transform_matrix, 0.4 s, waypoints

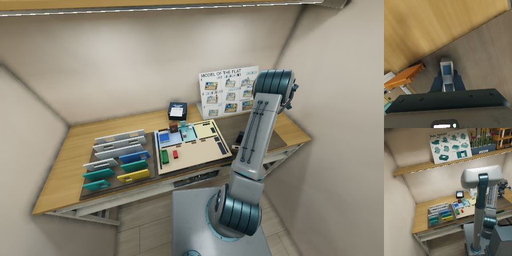R 532 -358 38, 0 0 -100, -98 22 0, 23. Base. Camera 1 143 645, 65 -6 -76, -9 -100 0
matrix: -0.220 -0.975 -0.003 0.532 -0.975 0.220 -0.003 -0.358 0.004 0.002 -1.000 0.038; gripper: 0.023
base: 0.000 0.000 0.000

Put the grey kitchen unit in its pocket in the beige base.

matrix: -0.220 -0.975 -0.004 0.532 -0.975 0.220 -0.003 -0.358 0.004 0.003 -1.000 0.055; gripper: 0.015
